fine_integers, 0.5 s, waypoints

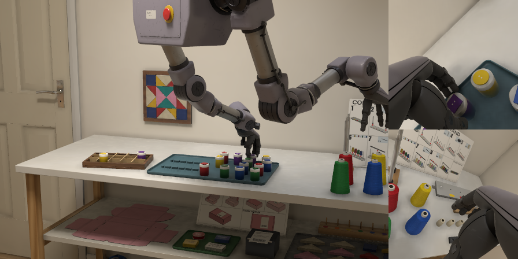R 575 -267 262, 0 0 -100, 100 0 0, 96, tips 15 -12 123, 26 105 124, 5 106 125, -16 106 122, -40 102 103. L 575 302 48, 0 0 -100, -93 -37 0, 44, tips 15 -17 124, 23 -76 125, 5 -76 125, -11 -40 66, -27 -38 59. Base. Camera -960 -1298 610, 60 78 -20, 79 -61 0
57549,-26746,26240,22213,22212,-1,9600,1501,-1205,12307,2592,10542,12444,500,10633,12533,-1610,10618,12174,-3972,10202,10319,57481,30248,4779,25974,-17669,-8,4384,1465,-1733,12448,2316,-7644,12501,500,-7590,12495,-1128,-3977,6565,-2710,-3782,5903,0,0,0

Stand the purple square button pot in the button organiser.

57553,-26739,26242,22215,22214,2,9600,1499,-1201,12307,2592,10539,12445,500,10631,12533,-1610,10615,12175,-3972,10200,10320,57503,30244,4821,25982,-17666,8,3140,1468,-2458,12451,2295,-7023,12500,500,-6968,12494,-1152,-4040,6545,-2713,-3781,5912,-4,5,0
